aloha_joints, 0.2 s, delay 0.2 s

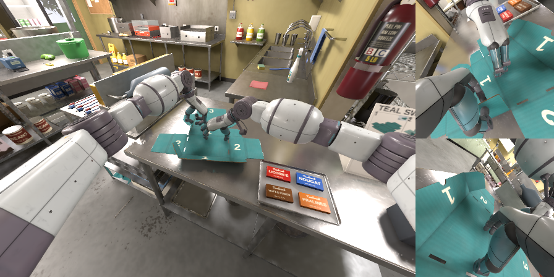R joints 95 38 -81 91 83 -47 -37, 800 -43 24, 28 -2 -96, 17 99 3, 82, tips 21 6 153, 30 109 155, 6 109 154. L joints 99 15 -69 47 87 -82 -63, 901 74 37, 0 26 -97, 1 97 26, 6, tips 25 -33 132, 28 -64 133, 9 -54 91. Torso joints 473. Base. Head 0 42. Camera 201 1 551, 74 0 -67, 0 -100 0
[1.724, 0.269, -1.204, 0.815, 1.527, -1.429, -1.108, 0.05, 0.025, -0.033, 0.132, 0.028, -0.064, 0.133, 0.009, -0.054, 0.091, 1.660, 0.671, -1.412, 1.591, 1.452, -0.817, -0.645, 0.69, 0.021, 0.006, 0.153, 0.030, 0.109, 0.155, 0.006, 0.109, 0.154, 0.473, 0.000, 0.000, 0.000, 0.001, 0.733]

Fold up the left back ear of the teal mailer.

[1.712, 0.306, -1.149, 0.799, 1.572, -1.431, -1.174, 0.00, 0.026, -0.055, 0.126, 0.031, -0.046, 0.125, 0.009, -0.054, 0.085, 1.651, 0.666, -1.416, 1.581, 1.447, -0.809, -0.642, 0.66, 0.027, 0.010, 0.154, 0.031, 0.110, 0.154, 0.006, 0.108, 0.154, 0.472, 0.000, 0.000, 0.000, 0.002, 0.733]
